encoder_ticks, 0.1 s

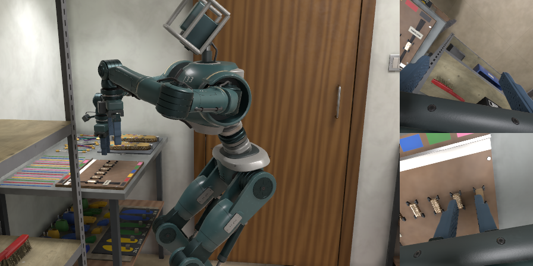R joints 76 56 -85 119 -100 88 -91, 388 -219 69, 0 0 -100, -45 -89 0, 27. L joints 101 44 -84 113 -77 100 -110, 401 162 231, 0 0 -100, 0 100 0, 110. Torso joints 265. Base. Camera 582 1465 582, -33 -91 -26, -94 34 0
2915,2690,1076,3406,908,3045,1018,27,3197,2553,1097,3329,1170,3184,793,110,265,0,0,2048

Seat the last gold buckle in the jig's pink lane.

2925,2765,1093,3388,935,3048,925,27,3197,2553,1097,3329,1170,3184,794,110,265,0,0,2048
